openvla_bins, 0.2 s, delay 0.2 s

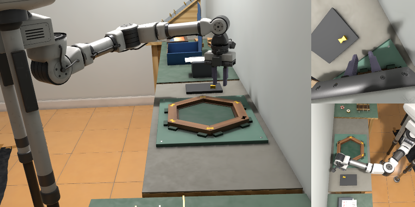R 254 -84 1349, 7 93 37, 87 13 -48, 30. Camera 1327, -7 -92 -38

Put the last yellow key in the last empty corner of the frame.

125 128 144 128 114 122 70
